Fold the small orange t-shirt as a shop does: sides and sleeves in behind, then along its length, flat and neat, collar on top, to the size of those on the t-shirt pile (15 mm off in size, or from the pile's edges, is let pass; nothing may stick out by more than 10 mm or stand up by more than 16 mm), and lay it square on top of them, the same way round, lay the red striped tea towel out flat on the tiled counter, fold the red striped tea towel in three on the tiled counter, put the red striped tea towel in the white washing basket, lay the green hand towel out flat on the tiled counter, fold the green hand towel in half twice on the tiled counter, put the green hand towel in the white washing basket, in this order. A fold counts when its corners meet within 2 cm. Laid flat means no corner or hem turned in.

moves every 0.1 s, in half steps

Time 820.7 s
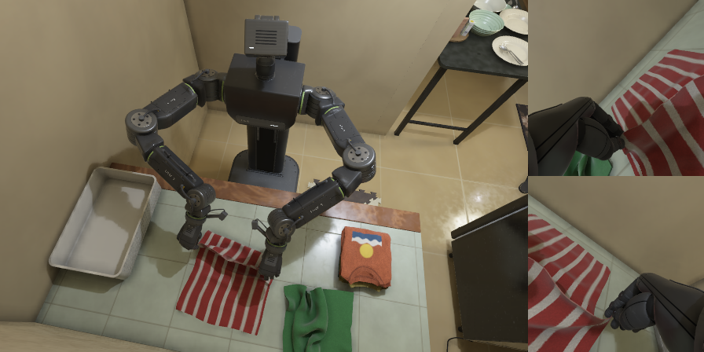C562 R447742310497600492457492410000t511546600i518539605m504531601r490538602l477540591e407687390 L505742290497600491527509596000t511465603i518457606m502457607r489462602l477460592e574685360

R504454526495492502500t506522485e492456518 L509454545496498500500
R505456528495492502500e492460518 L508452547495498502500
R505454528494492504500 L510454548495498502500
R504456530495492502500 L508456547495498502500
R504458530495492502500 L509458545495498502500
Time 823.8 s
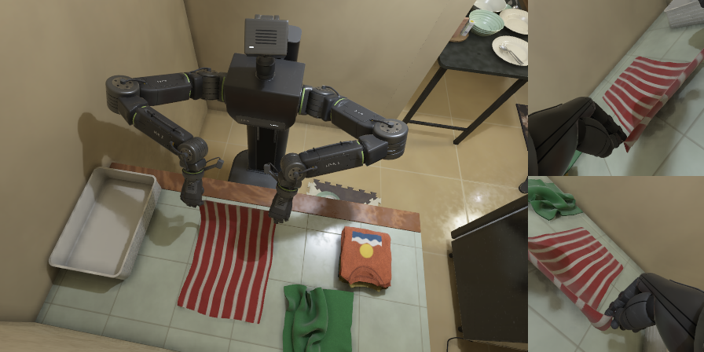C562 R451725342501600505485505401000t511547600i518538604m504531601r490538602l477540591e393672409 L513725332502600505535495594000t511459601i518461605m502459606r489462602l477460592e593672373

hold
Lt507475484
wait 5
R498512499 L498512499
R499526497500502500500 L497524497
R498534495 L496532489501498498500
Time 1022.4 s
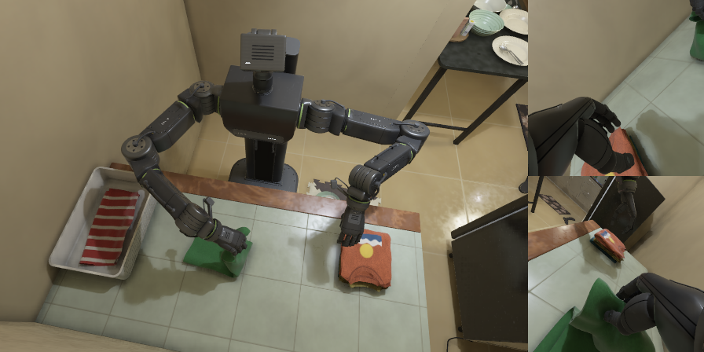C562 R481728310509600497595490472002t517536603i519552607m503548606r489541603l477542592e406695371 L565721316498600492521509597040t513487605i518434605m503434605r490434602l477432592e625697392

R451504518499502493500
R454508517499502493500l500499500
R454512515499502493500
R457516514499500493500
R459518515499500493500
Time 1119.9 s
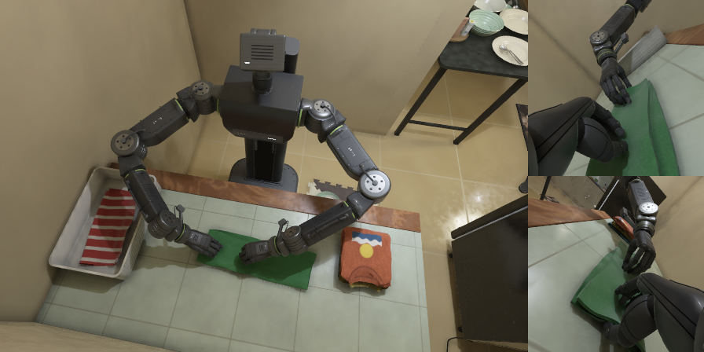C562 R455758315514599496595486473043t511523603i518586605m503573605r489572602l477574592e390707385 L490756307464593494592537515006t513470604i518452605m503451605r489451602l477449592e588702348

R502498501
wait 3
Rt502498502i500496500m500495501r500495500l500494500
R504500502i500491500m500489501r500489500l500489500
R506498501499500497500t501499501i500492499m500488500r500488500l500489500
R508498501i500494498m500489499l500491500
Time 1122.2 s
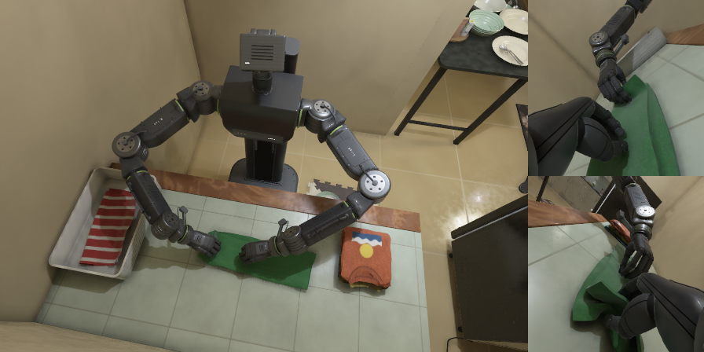C562 R459758314518598495594481473010t514532603i517557605m504552606r489550603l477552592e391708383 L490756307464593494592537515006t513470604i518452605m503451605r489451602l477449592e588702348

hold
Rt499498500
hold
Rr500499500
Rt500499500
Rt500502500
R501498503499502497500t501512496i500495499m500495498 Lt499502500
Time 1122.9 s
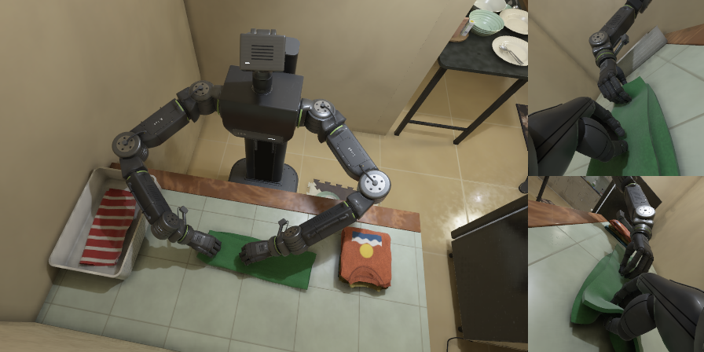C562 R459758314518598495594481473011t513531604i517558605m504551606r489550603l477552592e391708383 L490756307464593494592537515006t513470604i518452605m503451605r489451602l477449592e588702348

R501498503498502495500t502522491i500489497m500492497
Rt503527486i500486496m500490496
R502500501498500495500l500499500
R502500501498500495500i500488496 Lt500503501
R502500501499500493500t503523487m501489495r500499500l500499500
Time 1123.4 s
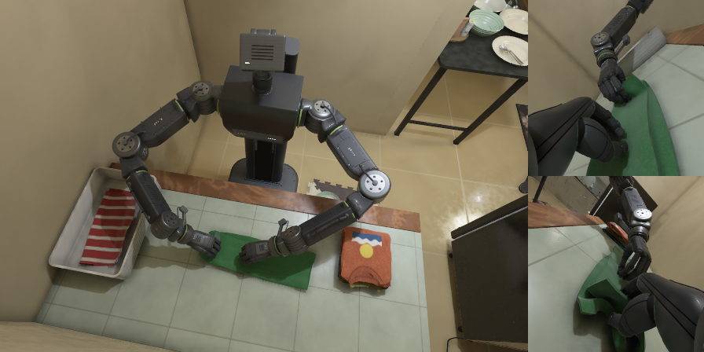C562 R459758314522597493593477473003t513537602i518553604m503552606r489550603l477551592e391709384 L490756307464593494592537515006t513470604i518452605m503451605r489451602l477449592e588702348

Rl500499500
Rt503523487i499488496m501488495
hold
hold
Rr500499499
hold
Rl500499500
Lt499502500
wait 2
R502492501
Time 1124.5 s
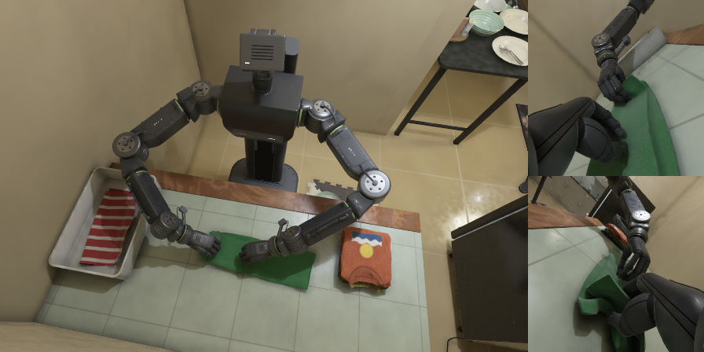C562 R459758314524597493593475473003t514537602i518554604m504552606r489548602l477549592e390710385 L490756307464593494592537515006t512470604i518452605m503451605r489451602l477449592e588702348

R502486501
R502480501 Lt500501501
R501476503t503523487
R499474502
R499472502
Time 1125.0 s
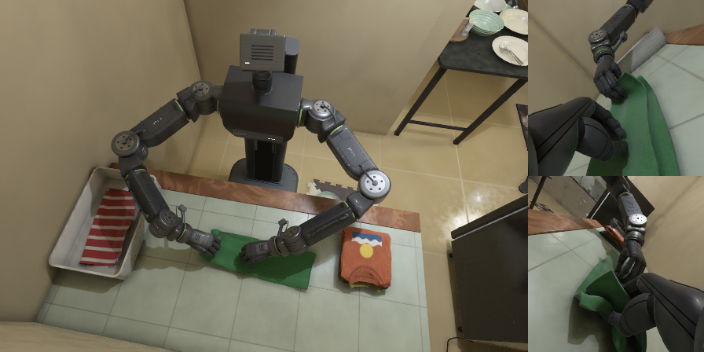C562 R460753314524597493593475473003t514537602i517554604m504552606r489548602l477549592e390708385 L490756307464593494592537515006t513470605i518452605m503451605r489451602l477449592e588702348

R499476502
R501478503
Rt503523487
hold
R499496502
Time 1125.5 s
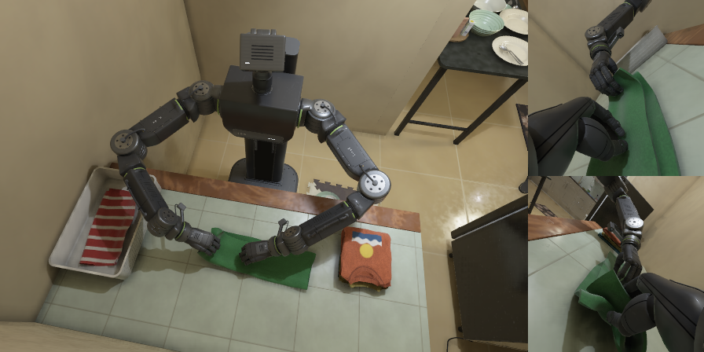C562 R460750314524597493593476473003t514537602i517554604m504552606r489548602l477549592e390707385 L490756307464593494592537515005t513469605i518452605m503451605r489451602l477449592e588702348

Lt499503500
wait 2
Lt499503501
hold
L501494503
L501486503
L501478503
R502498501 L499470502
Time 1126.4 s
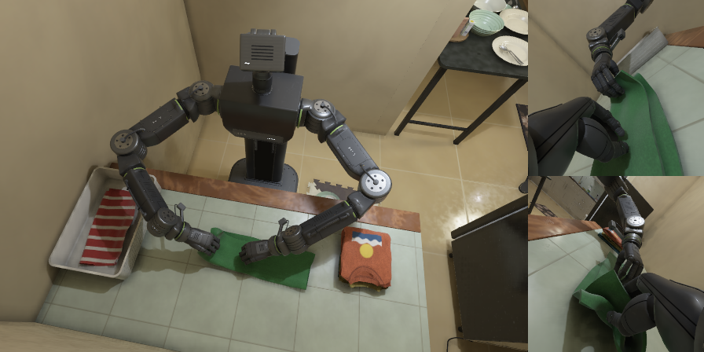C562 R459750314524597493593475473003t514537602i517554604m504552606r489548602l477549592e390707385 L490755307464593494592537515007t512472605i518452605m503451605r489451602l477449592e589701348

R502496501 L499466502t500499500
R504496502 L499462502
R504494502499500502500 L506460502t500498499
R504494502 L514458502500498500500e508476506
R504492502 L533456503e525472517
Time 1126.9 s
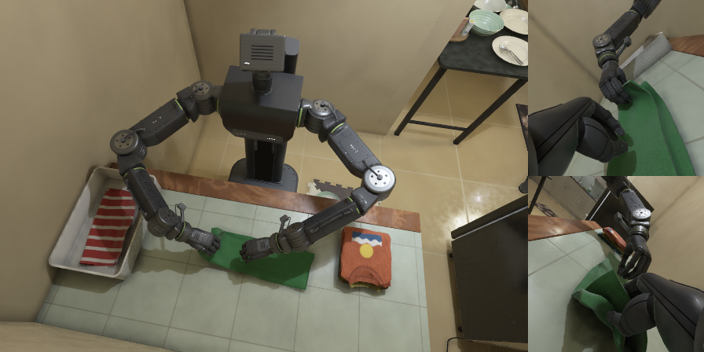C562 R460749314523597493593476473003t514537602i517554604m504552606r489548602l477549592e390706384 L491746307464593493592537516006t512470604i518452605m503451605r489451602l477449592e590697349

R504490502e504490495 L556454502501498498500e542478529
R506486502 L582452502501496498500e557488540
R506480501499500502500 L603450503e567492551
R508476501 L618452503501496498500
R509474499501500503500 L627454504
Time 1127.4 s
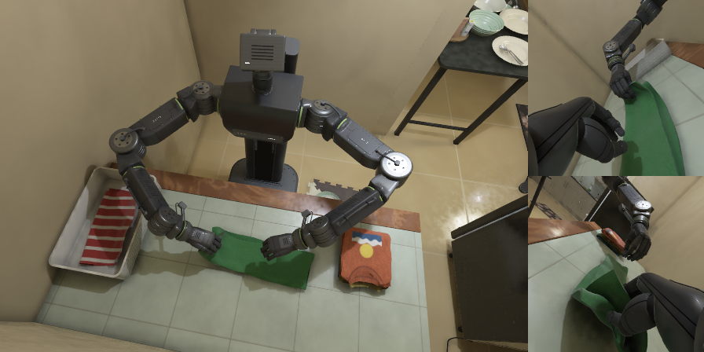C562 R461746314522597493593477473003t514537602i517554604m504552606r489548602l477549592e391704384 L511736307465593492592536518006t512470604i518452605m503451605r489451602l477449592e602693358

R509474499 L626458506503498497500
R509474499501500503500 L619460507503498497500
R512474498 L612464509502498494500
R513474499501500503500 L607466509501498494500
R514474497501500503500 L605470510501498492500e534498552
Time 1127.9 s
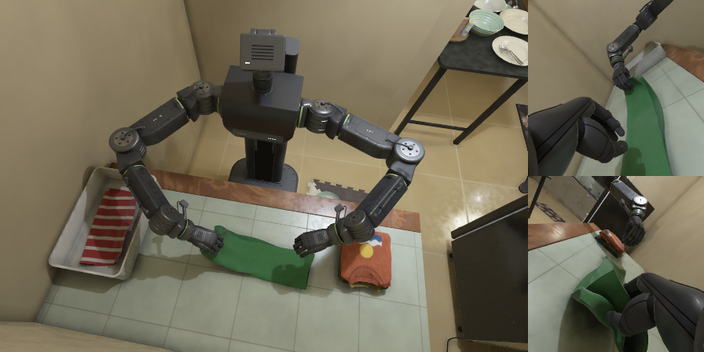C562 R464741313521598494594479473003t514537602i517554604m504552606r489548602l477549592e392701382 L535729309468594493592533520006t512470604i518452605m503451605r489451602l477449592e615695372

R516476498500500504500 L604472512e530500548
R519476497 L601474513503498493500e525500543
R519476495500500504500 L597476513e522504540
R519476495 L592478513502498494500
R521476496501500503500 L589482512502498494500
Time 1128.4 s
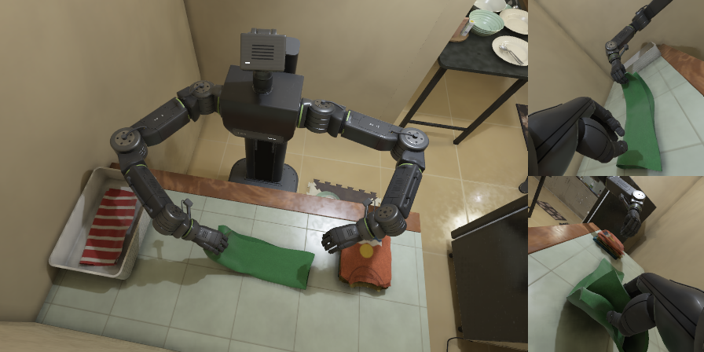C562 R467736312518598495594481473003t514537602i517554604m504552606r489548602l477549592e395697379 L554724311471595493593530522006t512470604i518452605m503451605r489451602l477449592e621696383

R520478498 L582484511502498494500
R518480499501500503500 L575486513502498494500
R513484499 L559490510
L534494508
R502494501
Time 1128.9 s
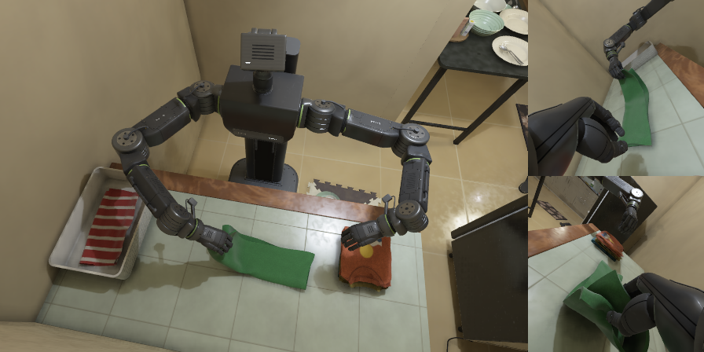C562 R471733311516599495595483473003t514537602i517554604m504551606r489548602l477549592e397695377 L569722313474596494593527524006t512470604i518452605m503451605r489451602l477449592e624697388

L503498503
Ri500487496
hold
hold
Rr500499500
hold
R497500503
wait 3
R507492499499500502500
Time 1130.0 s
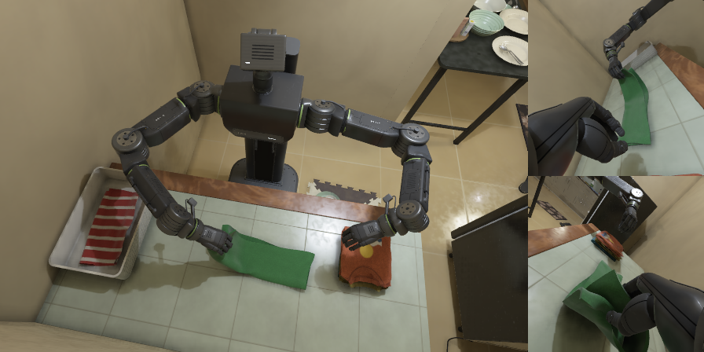C562 R471733311516599495595483473003t514537602i518554604m504551606r489548602l477549592e397695377 L570722313474596494593527524006t512470604i518452605m503451605r489451602l477449592e624697388

R519486497501500503500
R528482495500500504500
R535482495502500505500
R538480492501500507500
R541480491501502507500e539474475
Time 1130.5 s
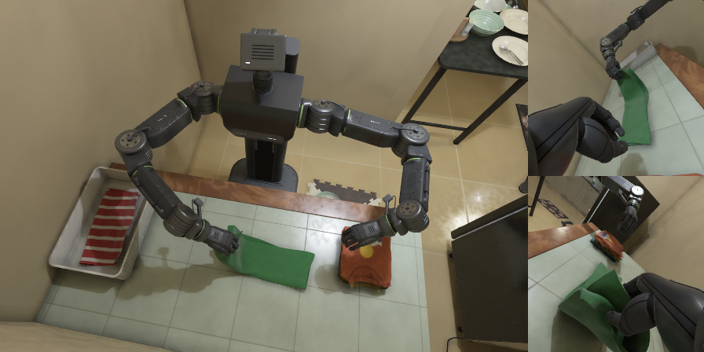C562 R476730309513599496595486472003t514537602i518553604m504551606r489548602l477549592e402692374 L570722313474596494593527524006t512470604i518452605m503451605r489451602l477449592e624697388

R543482490501502507500m500488495e544474473
R547486492501500507500e546478474
R550492491501500507500e549486473
R550496491501500507500t503524486i499487495e550486474
R552498490501500509500
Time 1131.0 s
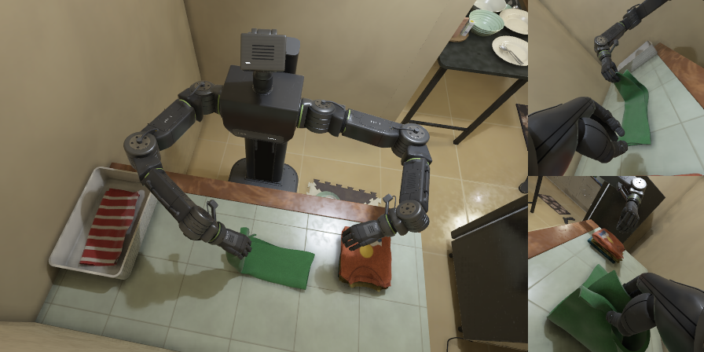C562 R487727307508600498596492472002t514537602i518553604m503551606r489548602l477549592e412688368 L570722313474596494593527524006t512470604i518452605m503451605r489451602l477449592e624697388

R554500491501500509500
R554502491502500510500
R554504491502500510500
R555504489501500509500
R554506491501500507500
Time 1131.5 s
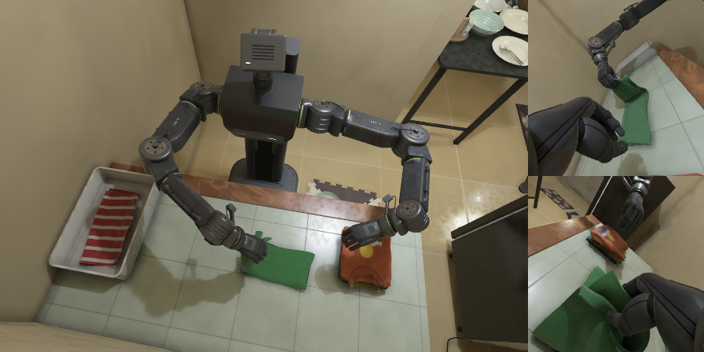C562 R498728304501600500596499472002t514537602i518553604m503551606r489548602l477549592e424686363 L570722313474596494593527524006t512470604i518452605m503451605r489451602l477449592e624697388

R551510492501500507500
R549514493501502507500
R545516491501502507500e562502487
R543518492499500506500e559504488
R540516493500500504500e556506491
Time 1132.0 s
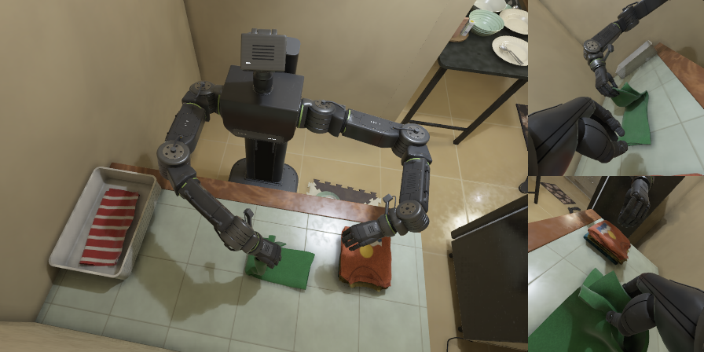C562 R508731302496600502596505472002t514537602i518553604m503551606r489548602l477549592e437686360 L570722313474596494593527524006t512470604i518452605m503451605r489451602l477449592e624697388

R535518493
R533516494499500502500
R528514497499500502500
R518510499
R508504501m501488495
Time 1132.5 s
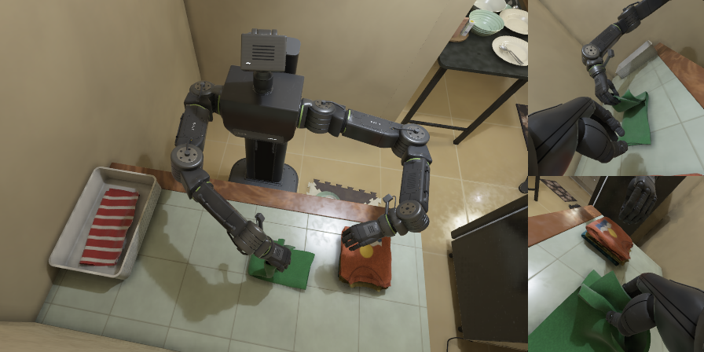C562 R515735300493600502596507472002t514537602i518553604m503551606r489548602l477549592e445689359 L570722313474596494593527524006t512470604i518452605m503451605r489451602l477449592e624697388

hold
hold
hold
hold
R504498502500502500500e510512498
R509498499e513516499
